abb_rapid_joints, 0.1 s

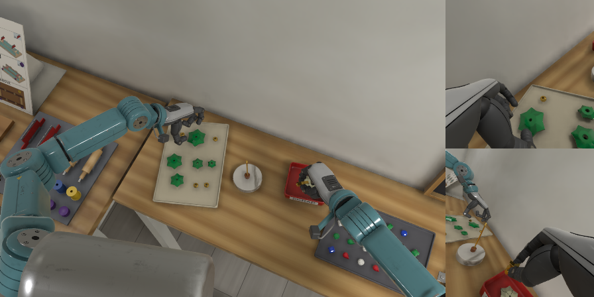R joints 67 51 -87 107 53 -20 35, 489 -94 1021, 11 41 -91, 75 56 34, 0, tips 17 38 124, 17 55 125, 6 45 63. L joints 43 49 -54 85 65 -41 19, 537 256 929, -4 -29 -96, -98 20 -2, 30, tips 16 -16 107, 16 -78 108, 7 -44 74. Torso joints 416. Base. Camera 68 -161 2038, 37 25 -89, 45 -89 -7
T_ROB_R: MoveAbsJ [67.5,51.2,-87.2,106.9,53.4,-20.4,34.9], vmax, fine, tool0;
T_ROB_R: g_MoveTo 0.0;
T_ROB_R: Set_thumb [16.5,38.0,124.0];
T_ROB_R: Set_index [17.1,55.2,125.2];
T_ROB_R: Set_middle [6.2,44.8,62.6];
T_ROB_L: MoveAbsJ [43.3,49.0,-54.3,84.6,65.4,-40.8,18.9], vmax, fine, tool0;
T_ROB_L: g_MoveTo 30.3;
T_ROB_L: Set_thumb [16.0,-15.5,107.3];
T_ROB_L: Set_index [16.4,-77.9,107.7];
T_ROB_L: Set_middle [6.6,-43.7,73.8];
Set_torso [415.6];
Set_base [0.0,0.0,0.0];

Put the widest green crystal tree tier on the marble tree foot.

T_ROB_R: MoveAbsJ [67.2,50.8,-86.8,106.8,52.9,-20.7,35.3], vmax, fine, tool0;
T_ROB_R: g_MoveTo 0.6;
T_ROB_R: Set_thumb [17.8,46.2,121.3];
T_ROB_R: Set_index [18.1,46.9,122.4];
T_ROB_R: Set_middle [6.2,44.8,62.5];
T_ROB_L: MoveAbsJ [43.1,49.0,-54.3,84.3,65.4,-40.6,18.6], vmax, fine, tool0;
T_ROB_L: g_MoveTo 30.4;
T_ROB_L: Set_index [16.4,-77.3,107.8];
T_ROB_L: Set_middle [6.6,-43.8,73.9];
